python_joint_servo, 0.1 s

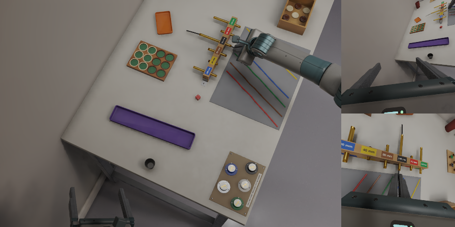R joints 45 37 -45 47 -142 47 -8, 786 -560 29, 48 -22 -85, 21 -91 35, 4. L joints 27 -5 18 111 26 -92 115, 726 220 296, 74 -39 -55, -65 -64 -41, 128. Torso joints 879. Base. Camera 407 215 1406, 27 -26 -93, -75 -66 -3
right.servo_j([0.778, 0.641, -0.793, 0.813, -2.476, 0.817, -0.144])
right.gripper.move(0.004)
left.servo_j([0.471, -0.084, 0.319, 1.939, 0.451, -1.604, 2.000])
left.gripper.move(0.128)
torso.move(0.879)
base.move(0.000, 0.000, 0.000)

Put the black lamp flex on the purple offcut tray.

right.servo_j([0.753, 0.668, -0.789, 0.865, -2.480, 0.827, -0.123])
right.gripper.move(0.000)
left.servo_j([0.471, -0.084, 0.318, 1.940, 0.451, -1.604, 2.000])
